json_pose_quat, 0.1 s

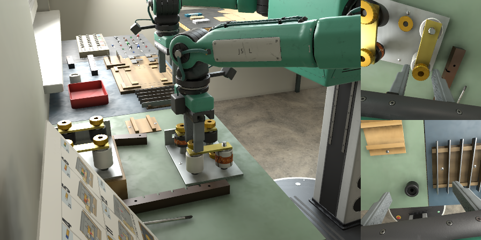R 497 -135 121, 0 0 -100, 0 -100 0, 110. L 575 238 88, 0 0 -100, 2 100 0, 40. Base. Camera 879 964 504, -32 -85 -42, -93 37 -3
{"right": {"position": [0.497, -0.135, 0.121], "rotation": [0.002, -1.000, 0.000, -0.002], "gripper": 0.110}, "left": {"position": [0.575, 0.238, 0.088], "rotation": [0.000, 0.012, 1.000, 0.000], "gripper": 0.040}, "base": [0.000, 0.000, 0.000]}

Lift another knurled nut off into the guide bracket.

{"left": {"rotation": [0.000, 0.160, 0.987, 0.000]}}
